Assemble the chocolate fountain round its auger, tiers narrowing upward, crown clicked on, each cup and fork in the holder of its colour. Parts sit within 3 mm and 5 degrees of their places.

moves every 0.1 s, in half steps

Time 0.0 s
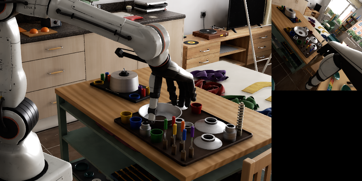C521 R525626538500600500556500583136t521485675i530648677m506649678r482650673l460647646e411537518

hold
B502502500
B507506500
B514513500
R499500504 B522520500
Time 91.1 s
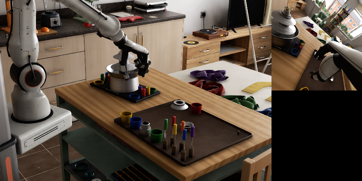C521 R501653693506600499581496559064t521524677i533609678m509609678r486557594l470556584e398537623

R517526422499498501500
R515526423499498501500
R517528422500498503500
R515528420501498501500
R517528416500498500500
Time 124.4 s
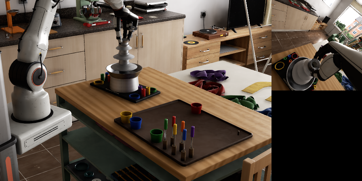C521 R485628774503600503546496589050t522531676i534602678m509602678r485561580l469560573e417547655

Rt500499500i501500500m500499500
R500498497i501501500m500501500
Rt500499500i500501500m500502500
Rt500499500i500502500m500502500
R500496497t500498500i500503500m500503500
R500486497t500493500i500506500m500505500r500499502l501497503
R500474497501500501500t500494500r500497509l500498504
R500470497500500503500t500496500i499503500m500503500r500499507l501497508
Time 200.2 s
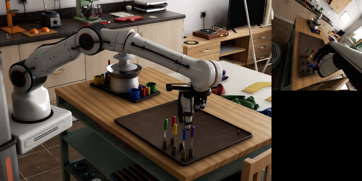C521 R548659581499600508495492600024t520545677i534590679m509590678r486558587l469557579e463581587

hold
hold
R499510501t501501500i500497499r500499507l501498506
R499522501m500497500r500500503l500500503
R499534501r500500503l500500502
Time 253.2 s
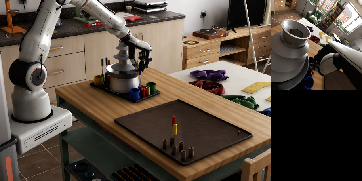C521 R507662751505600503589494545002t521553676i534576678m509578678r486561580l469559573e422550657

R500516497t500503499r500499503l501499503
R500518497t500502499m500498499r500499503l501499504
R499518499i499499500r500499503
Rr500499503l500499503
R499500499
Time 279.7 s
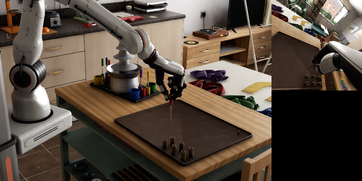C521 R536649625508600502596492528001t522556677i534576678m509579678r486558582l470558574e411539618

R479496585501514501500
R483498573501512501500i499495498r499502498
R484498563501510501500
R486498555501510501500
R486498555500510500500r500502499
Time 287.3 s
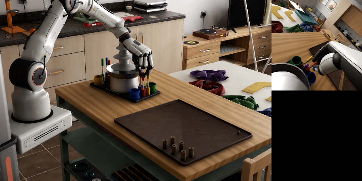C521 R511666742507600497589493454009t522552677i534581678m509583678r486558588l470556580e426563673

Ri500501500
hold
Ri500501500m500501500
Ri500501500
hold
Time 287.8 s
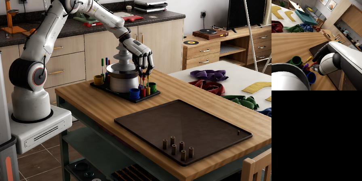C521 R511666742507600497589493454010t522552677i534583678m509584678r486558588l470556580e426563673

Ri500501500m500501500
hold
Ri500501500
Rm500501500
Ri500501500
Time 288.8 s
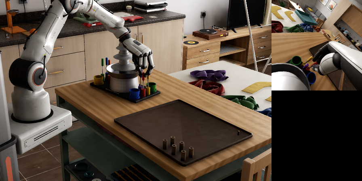C521 R511666742507600497589493454012t522552677i534585678m509587678r486558588l470556580e426563673

Ri500501500
hold
Ri500501500m500501500
hold
Rt500499500i500501500
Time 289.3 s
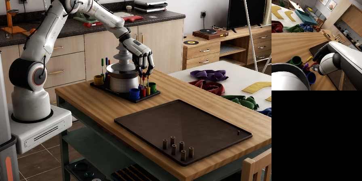C521 R511666742507600497589493454014t522552677i534586678m509588678r486558588l470556580e426563673

Rm500501500
R500482497i500501500
R500458497
R499444499499492499500i500501500m499501500
R497450500499480499500t500499500
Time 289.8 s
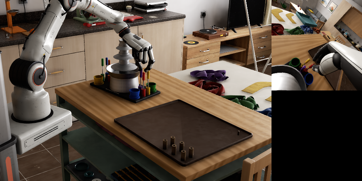C521 R511658742508600497591492458016t522551677i534588678m508589678r486558588l470556580e424560671

R499462501500472500500i500501500
R499470501501468501500
R497476506500466500500i500501500
R495478511500466500500
R493486516500466500500i500501500
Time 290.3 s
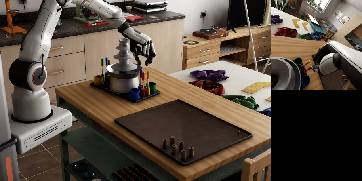C521 R511651744508600498599492488017t522550677i534589678m508590678r486558588l470556580e421553663

R495492517501468499500
R493498519503468500500
R493500519501466501500
R495506517501466501500i499500500
R495510517503466500500
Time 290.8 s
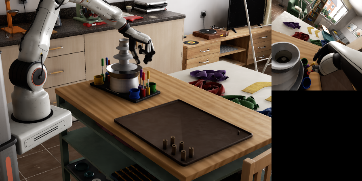C521 R509652750508600501598492520018t522550677i534589678m508590678r486558588l470556580e419550659

R495514514503468500500
R495516511501468499500
R497520506503472500500
R499516501503478500500
R499510499501486501500
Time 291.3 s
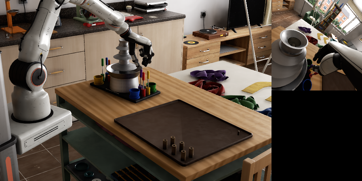C521 R509656753508600503589492544018t522550677i533589678m508590678r486558588l470556580e421550657

hold
hold
hold
hold
R501514496t500498500i500495500m501496500r500499506l500499505
R501528496m501495500r500498505
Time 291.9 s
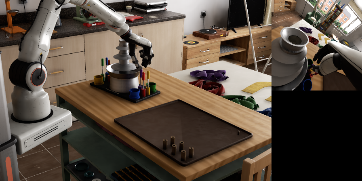C521 R509659753507600503589492545016t522550677i533587679m508588678r486558591l470555582e421550657

R501534496l500500503
R500528497r500500502l500500501
R497526497
R499522499
R499512499
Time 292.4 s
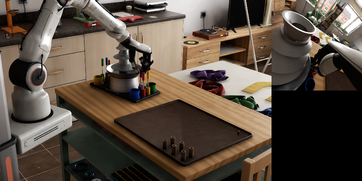C521 R509666753507600503589492545015t521549677i533584678m509585678r486557594l469555584e423552660

hold
hold
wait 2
Rt500505500i500494500m500494500
hold
Rt500506500i500493500m500494500
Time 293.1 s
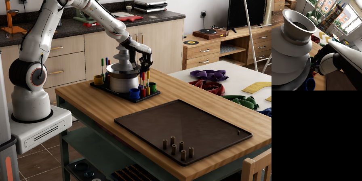C521 R509667753507600504589492545006t522552677i533580679m509580678r486557594l469555584e423552660

Rt500505500i500493500m500494500
Rt500501499i500498499m500499499
Rt500505498i500497498m500498498r500500499l501500499
Rt501509496i499497497m500497497r500500496l501501497
Rt501511497m500495498l501501496
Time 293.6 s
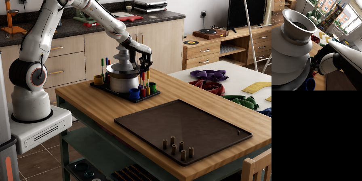C521 R509667753507600504589492545002t522554676i534577678m509578678r486557592l470556582e423552660

Ri499496499r500500496l501501496
Rr500500496l501501496
Rr500500496
Rr499501496l500501497
Rr499501496l500501497
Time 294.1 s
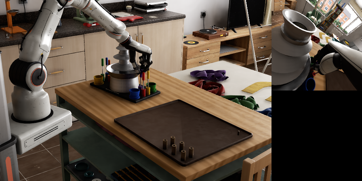C521 R509667753507600504589492545001t522555676i534577678m509578678r486558586l470557577e423552660

R498498496t500507498i499497499m499496498r500501496l500501497
R496498493t500505498m499497498r500501496l500501497
R494500492t500504499i499498499m500497499r500502498
R491500492t500503499m500498499l501500500
Ri500499499r499501502l501499502
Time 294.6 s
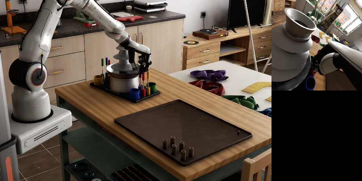C521 R507667751507600504589492545002t521554677i534577678m509578678r486559582l470558574e423551659

R498500496i500499500l501499503
R500500497t500503499r500499503l500499503
Rr500499503
Rl501499502
Rt501499500i500501500m500501500
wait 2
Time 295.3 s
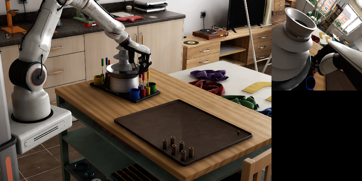C521 R507667751507600504589492545005t522553677i534578678m509579678r486558586l470557578e422551659

Rt500499500i500501500m500501500
hold
Ri500501500
Rt500499500i500501500m500501500
Rt499499500
Ri500501500m500501500
Rt499498500i500501500m500501500
Rm500501500
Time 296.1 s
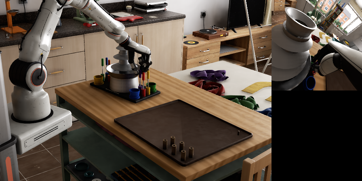C521 R507667751507600504589492545009t521550677i534580678m509581678r486558586l470557578e422551659

Rt500498500i500501500m500501500
Ri500501500
Rt500499500m500501500
Rt500498500i500501500
Rm500501500
Rt500498500i500501500m500501500
Rt500498500i500501500
Rt500498500m500501500
Ri500501500
Rm500501500
Ri500501500
Ri500501500m500501500
hold
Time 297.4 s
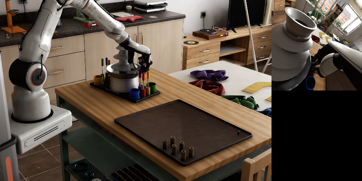C521 R507667751507600504589492545018t521545677i534584678m509585678r486558586l470557578e422551659

Ri500501500m500501500
hold
Ri500501500m500501500
R499494499
R499478499i500501500m500501500
R500460497
R500452497i500501500m500501500
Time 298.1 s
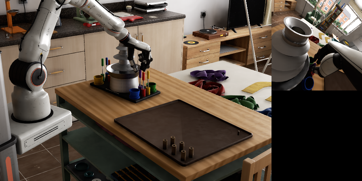C521 R507661751507600504589492545019t521545677i534585678m509586678r486558586l470557578e421550657

R500458497
R499474499i500501500m500501500
hold
Ri500501500m500501500
hold
R500496497t500498500i500503500m500502500r500500503l500499503
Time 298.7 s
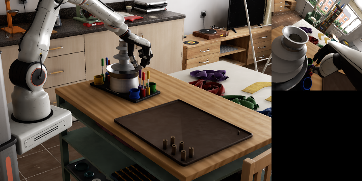C521 R507657751507600503589492545021t521545677i534587678m509588678r486558587l470557578e420549656

R503478494t500493500i500509500m500508500
R510458487t500491500i500510500m500509500r500500503
R523450473r500500503l500500503
R536454460r500500503
R537464461r500500503l501500503
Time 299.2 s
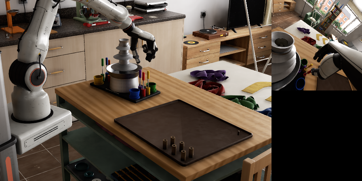C521 R513647745507600504589492545039t521536677i534597678m509597678r486558592l469556583e419546651

R528476468r500499502
R514488483
Rr500499501
hold
hold
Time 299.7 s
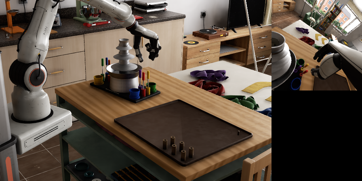C521 R516645742507600504589492545040t521536677i534597678m509597678r486557594l470556585e419546649

hold
hold
R497498497
hold
R499498499
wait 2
R496470502500490500500t501503500i500496500m500497500
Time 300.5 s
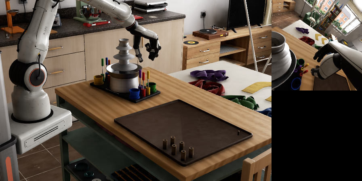C521 R516645742507600503589492545040t521536677i534597678m509597678r486557594l470556585e419546649

R492438506499482499500t501509500i500491500m500492500
R479414516497474497500t501505500i500495500m500496500
R465412530496466499500i499499499r500500498l500500498
R451424545496462499500t500501500i500497500m500498500r499500500l501500500
R443442554497462497500t500504500i500495500m500495500r500500501l500500501
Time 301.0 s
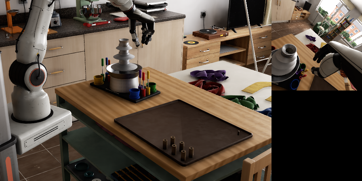C521 R507624750509600502572492569027t522542677i534590678m509591678r486557593l470555584e415543645

R436460558497464497500i500496500r500500501l500500501
R436470558499464499500t500505500i500496500m500495500
R433482558499464499500t500502500i500498500m500499500r500500499l500500499
R435490557500464497500i500498500m500499500r500501497l501500498
R433494558500464497500t500501500m500499500r500501500l501500500
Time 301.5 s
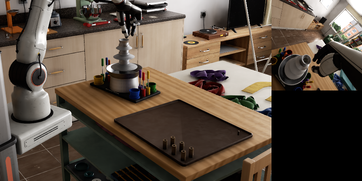C521 R490618767512599503544492589017t522547677i534585678m509586678r486557592l470556584e414544648

R436498558500464497500t500502499i500499499r500500499l501500499
R436502558500462497500t499501500i499500500r500500502l500500501
R438506557500462497500i500501500
R438510554501464499500i500501501
R439514555501464499500
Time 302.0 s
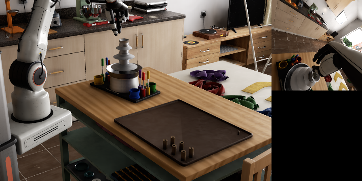C521 R474620783515599506510492599016t521548677i534585678m509585678r486557594l470556585e414547656

R439520555501464499500
R440528554501464499500
R442542549503464497500
R447554546503464497500
R454570539503464497500
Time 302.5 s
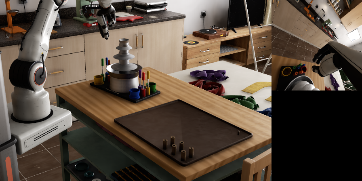C521 R458630798516598511476493597015t521548677i534585678m509585678r486557594l470556585e416553666

R465582530503464497500
R479594516503466497500
R490600504504466498500
R497588497503472500500
R501566496503482500500
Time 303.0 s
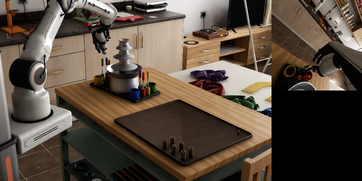C521 R454654802515597517448493585015t521548677i534585678m509585678r486557594l470556585e421562676

R501534496503490500500
hold
hold
hold
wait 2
R501498496
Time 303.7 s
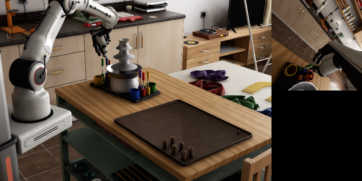C521 R454657802515597519446492584015t521548677i534585678m509585678r486557594l470556585e422564677

hold
hold
hold
R500512494
R498526493
R500532494
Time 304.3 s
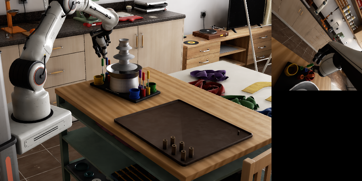C521 R454660801515597519446492584015t521548677i534585678m509585678r486557594l470556585e423564677

R500528497500502500500
R501526496
R500522497500500500500
R500510497
R500500497
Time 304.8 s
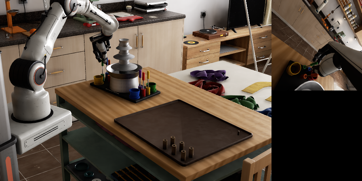C521 R454667801515597518447492584015t521548677i534585678m509585678r486557594l470556585e423566679

hold
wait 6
Rt500505500i500494500m500495500
hold
Rt500505500i500493500m500495500
Rt500505500i500493499m500495500
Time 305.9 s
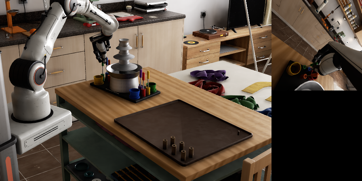C521 R454666801515597518447492584006t521552677i534580679m509580678r486557594l470556585e423566679

Rt500500499i500498499m500495500
Rt501503499i499497499m500499499
Rt501507498i499497499m500498498r500500498l501500498
Rt501509498r500500496l501501496
Rr500500496
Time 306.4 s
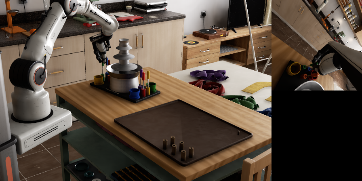C521 R454666801515597518447492584003t521554677i534577678m509578678r486557592l470556583e423566679

Ri499496499r500500496l501501496
Rm500497498r500500496l501501497
Ri499495498r500500496l501501497
Rr500501496l500501497
Rt500506498i499497499r500501496l500500497
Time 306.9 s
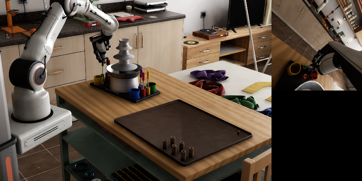C521 R454666801515597518447492584003t521554677i534577678m509578678r486558586l470558577e423566679

R498498493t500505498m500498499r499501496l500500497
R498498490t500504498i499498499r499502498l500501498
R497498489t500503499m500499500l500500501
R498500490r500501502
Rl501499502
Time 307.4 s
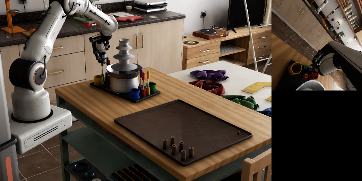C521 R454667800515597519447492584004t521553676i534577678m509579678r486559583l469558576e423565678

Rr500499502l501499502
Rt501503499r500499502
Rr500499502l501500502
Rt501499500i500501500m500501500
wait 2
Rt500499500i500501500m500501500
hold
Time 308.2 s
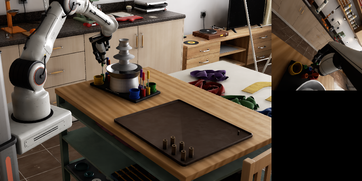C521 R454667800515597518447492584007t521551676i534579678m509580678r486558587l470557579e423565678

Rt500499500i500501500
Rt499498500i500501500m500501500
hold
Ri500501500
Rt500499500i500501500m500501500
hold
Ri500501500m500501500
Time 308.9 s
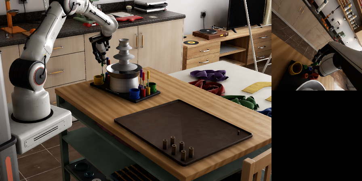C521 R454667800515597518447492584011t521549677i534581678m509582678r486558587l470557579e423565678

Ri500501500
Rt500498500m500501500
Ri500501500
Rt500498500m500501500
Rt500497500i500501500m500501500
Ri500501500
Rm500501500
Ri500501500
Rm500501500
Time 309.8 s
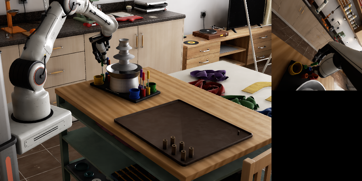C521 R454667800515597518447492584018t520545676i534583678m509584678r486558587l470557579e423565678

Ri500501500
Rm500501500
Ri500501500
Rm500501500
Ri500501500
R500486497m500501500
R500468497i500501500
R500456497m500501500
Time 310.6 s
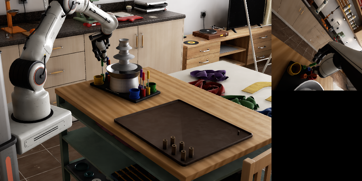C521 R454663800515597519447492584019t520545676i534585678m509586678r486558587l470557579e422564677

R500456497i500501500
R500468497m500501500
R501484499i500501500
Rm500501500
R500498497i500501500
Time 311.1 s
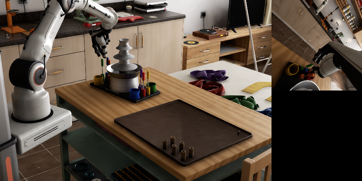C521 R454657800515597518447492584021t520545676i534586678m509587678r486558587l470557579e422562676

Rm500501500
R501488499500504500500t501501500i500499500m500499500r500499507l500498506
R504474501500510500500t501503500m500498500r500499505l500499504
R507466507500518500500t501502500i500498500m500497500r500499506l500499505
R513472512500528500500t500502500r500500502l500500501
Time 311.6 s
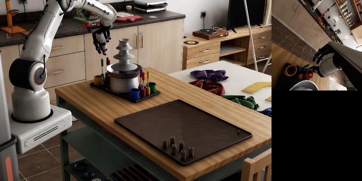C521 R455652801516597516455492589017t521547676i534585678m509585678r486557593l470556584e420561674

R516486518500534500500t500502499i499498499m500499499r500500499l501500499
R519496521501534499500t500501500i500499500m500499500r499500500l501500500
R520504519500534497500i500501500m499500500r500500501
R517514517500536497500i500501501
R513520512501530499500l500500501
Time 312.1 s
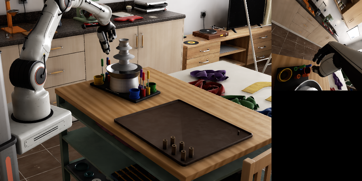C521 R460654806520597510487493599016t521548676i534585678m508584678r486557594l470555584e418562676

R506520506501524499500
R503514500503516497500m501500500
hold
hold
hold
hold
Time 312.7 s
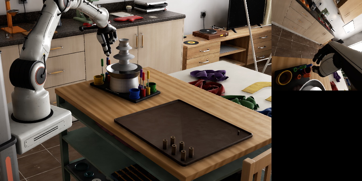C521 R461656807522597509496492600015t521548676i533585679m509584678r486557594l470555585e416562677

R500498497
R500500497
R498512496497500500500
R497526494
R498532496
R498530496
